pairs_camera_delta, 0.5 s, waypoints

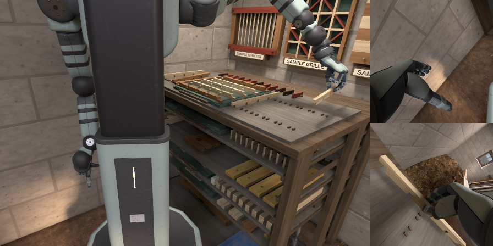R 546 -129 855, -2 92 40, 67 31 -68, 5, tips 12 31 104, 20 49 105, 6 49 105, -8 34 50. L -442 251 1047, -6 89 46, 50 43 -76, 81, tips 13 10 103, 18 -89 104, 3 -89 105, -11 -90 102. Base. Camera 1150, 3 -92 -40

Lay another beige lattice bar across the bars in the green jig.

R: position x=-43 y=-19 z=+18 rotation rx=+0.4 ry=-19.5 rz=-8.5 grip=-5 thumb thumb_x=+2 thumb_y=+12 thumb_z=-4 index index_x=-1 index_y=-5 index_z=-2 middle middle_x=-1 middle_y=-5 middle_z=-2 ring ring_x=+0 ring_y=+1 ring_z=-3 | L: position x=+0 y=+0 z=+0 | base forward=+0 left=+0 turn_left=+0.0
